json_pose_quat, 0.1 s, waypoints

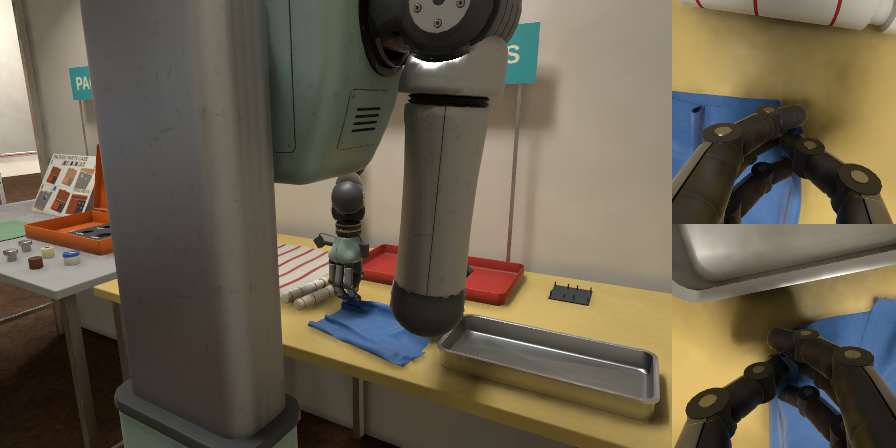R 424 -70 842, 0 0 -100, -100 10 0, 0, tips 0 -5 144, 23 -2 144, 0 12 148, -23 -2 144. L 445 135 843, 0 1 -100, 99 -11 0, 0, tips 0 6 145, 23 6 143, 0 -11 148, -23 4 143. Base. Camera -464 -425 1281, 81 53 -24, 54 -84 -2
{"right": {"position": [0.424, -0.070, 0.842], "rotation": [0.001, 0.671, -0.741, 0.003], "gripper": 0.000, "thumb": [0.000, -0.005, 0.144], "index": [0.023, -0.002, 0.144], "middle": [0.000, 0.012, 0.148], "ring": [-0.023, -0.002, 0.144]}, "left": {"position": [0.445, 0.135, 0.843], "rotation": [0.002, -0.745, -0.668, -0.002], "gripper": 0.000, "thumb": [0.000, 0.006, 0.145], "index": [0.023, 0.006, 0.143], "middle": [0.000, -0.011, 0.148], "ring": [-0.023, 0.004, 0.143]}, "base": [0.000, 0.000, 0.000]}

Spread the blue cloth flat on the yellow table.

{"right": {"position": [0.423, -0.069, 0.846], "thumb": [0.000, 0.007, 0.138], "index": [0.023, -0.003, 0.144], "middle": [0.000, 0.002, 0.144]}, "left": {"position": [0.443, 0.136, 0.846], "gripper": 0.001, "thumb": [0.000, -0.008, 0.138], "index": [0.023, 0.007, 0.143], "middle": [0.000, 0.003, 0.143]}}
